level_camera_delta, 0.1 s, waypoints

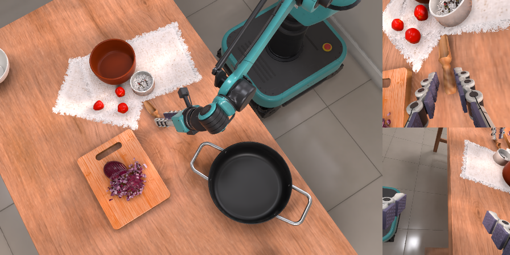R -123 1177 1032, 22 65 -73, -91 -13 -39, 116. L -142 1278 454, -60 75 27, 70 34 62, 27. Camera 1315, -4 95 31, 100 4 0

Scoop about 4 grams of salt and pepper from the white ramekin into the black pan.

R500500500 L497498505476489475500
